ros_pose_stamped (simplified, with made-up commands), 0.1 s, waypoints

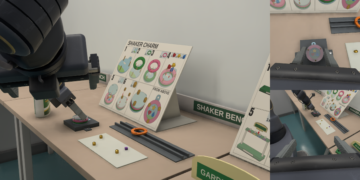R 279 -92 266, 25 82 -51, 96 -25 8, 110. L 448 433 43, 60 4 -80, 6 -100 0, 52. Camera 200 -570 370, 40 89 -23, 91 -41 1
right_pose: {position: {x: 0.2787, y: -0.0918, z: 0.2658}, orientation: {x: -0.677, y: -0.546, z: -0.410, w: 0.275}}
right_gripper: {position: 0.1100}
left_pose: {position: {x: 0.4477, y: 0.4331, z: 0.0432}, orientation: {x: -0.947, y: -0.026, z: -0.320, w: 0.010}}
left_gripper: {position: 0.0520}

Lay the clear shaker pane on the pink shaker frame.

right_pose: {position: {x: 0.2788, y: -0.0918, z: 0.2658}, orientation: {x: -0.676, y: -0.546, z: -0.411, w: 0.275}}
left_pose: {position: {x: 0.4480, y: 0.4330, z: 0.0396}, orientation: {x: -0.947, y: -0.026, z: -0.320, w: 0.010}}
left_gripper: {position: 0.0490}
